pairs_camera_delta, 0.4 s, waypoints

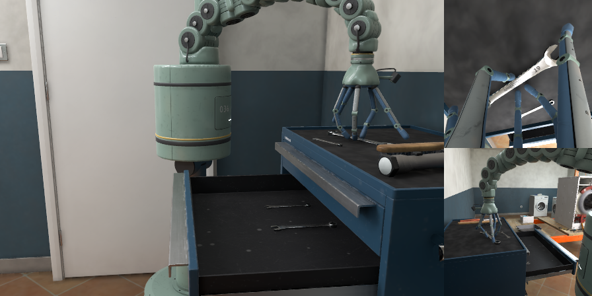R 380 -36 1073, 0 98 20, -89 9 -44, 31, tips 0 -22 192, 127 -41 176, 13 17 191, -13 18 192, -138 -45 166. Camera 400, 0 -98 -20

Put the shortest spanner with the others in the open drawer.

grip=-2 thumb thumb_x=+0 thumb_y=+0 thumb_z=+0 index index_x=+12 index_y=-4 index_z=-10 middle middle_x=+0 middle_y=+0 middle_z=+0 ring ring_x=+0 ring_y=+0 ring_z=+0 little little_x=-1 little_y=+0 little_z=-1
